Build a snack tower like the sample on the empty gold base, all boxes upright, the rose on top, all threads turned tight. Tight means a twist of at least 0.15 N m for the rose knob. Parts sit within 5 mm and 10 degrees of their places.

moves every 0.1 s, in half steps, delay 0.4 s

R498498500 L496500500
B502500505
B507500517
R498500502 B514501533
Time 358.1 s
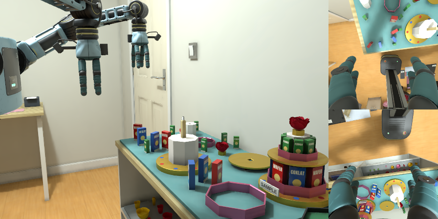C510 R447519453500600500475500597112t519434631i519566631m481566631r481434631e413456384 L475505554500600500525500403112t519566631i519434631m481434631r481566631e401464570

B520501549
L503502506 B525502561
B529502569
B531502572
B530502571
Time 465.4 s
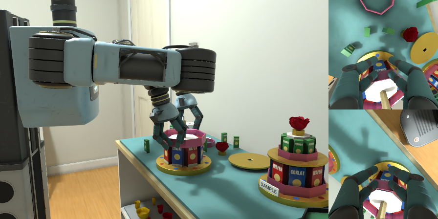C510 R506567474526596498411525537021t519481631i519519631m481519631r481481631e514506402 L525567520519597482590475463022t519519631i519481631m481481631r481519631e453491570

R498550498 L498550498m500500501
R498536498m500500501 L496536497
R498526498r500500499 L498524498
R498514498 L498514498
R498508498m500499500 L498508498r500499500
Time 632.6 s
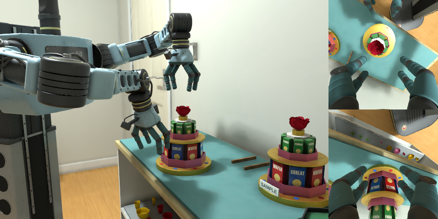C510 R489566471521595521429500570069t519457631i519543631m481542631r481457631e449508388 L515523508501600500420501560070t519543631i519457631m481457631r481542631e489485578

L489518590
L491532558
L496532531
hold
hold
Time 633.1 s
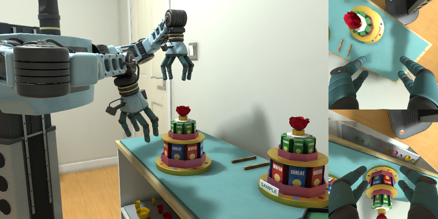C510 R481555464521596521428500570069t519457631i519543631m481543631r481457631e443503380 L512517536501600499420501560070t519543631i519457631m481457631r481542631e472492594

hold
hold
hold
hold
hold
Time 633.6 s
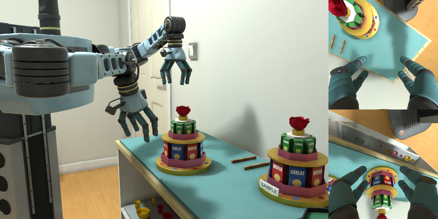C510 R481555464520596521428500570069t519457631i519543631m481543631r481457631e443503380 L511522543501600500420500561070t519543631i519457631m481457631r481542631e466496598

hold
hold
hold
hold
hold
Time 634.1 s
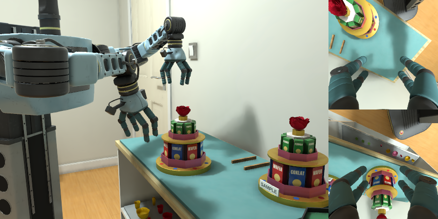C510 R481555464520596521428500570069t519457631i519543631m481543631r481457631e443503380 L511522543501600501420500560070t519543631i519457631m481457631r481542631e466496598

hold
hold
hold
hold
hold
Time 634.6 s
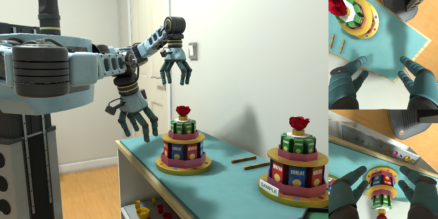C510 R481555464520596521428500570069t519457631i519543631m481543631r481457631e443503380 L511522543501600501420500560070t519543631i519457631m481457631r481542631e466496598

done
